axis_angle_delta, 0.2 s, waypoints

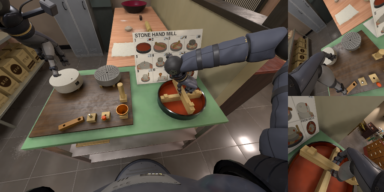R 482 -275 84, 2 -2 -100, 3 -100 2, 17, tips 15 29 124, 23 61 126, 6 62 125, -10 43 56, -22 42 51. L 500 271 277, -26 -4 -97, -95 -16 26, 96, tips 15 12 123, 23 -106 124, 6 -106 125, -10 -40 66, -21 -39 60. Base. Head -7 52. Camera 124 -9 527, 62 -7 -78, -12 -99 0

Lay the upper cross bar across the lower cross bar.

right position: 0.0 0.0 -1.1; rotation: -0.82 0.15 0.55 0.4; gripper: 0.3; thumb: 0.2 1.7 -0.5; index: -0.2 -1.0 -0.3; middle: -0.1 -0.7 -0.3; ring: 0.0 0.0 0.0; little: 0.0 0.0 0.0
left position: 0.0 0.0 0.0; thumb: 0.0 0.0 0.0; index: -0.1 0.0 0.0; middle: 0.0 0.0 0.0; ring: 0.0 0.0 0.0; little: 0.0 0.0 0.0
base: 0.0 0.0 0.0
